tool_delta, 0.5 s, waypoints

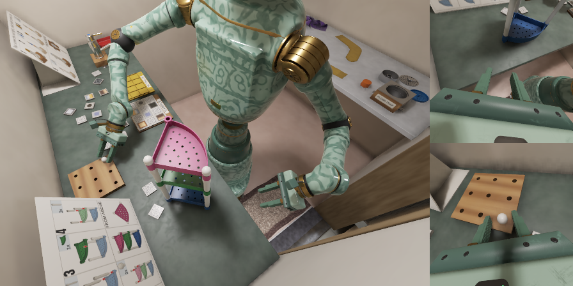R -442 714 404, -37 63 -68, -88 1 48, 44. L 180 636 211, -72 69 -3, 1 5 100, 40. Base. Camera 754, 2 83 56, 100 -3 0

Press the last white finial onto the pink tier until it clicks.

R498500507499500499460 L500500501499500501500 B500500500
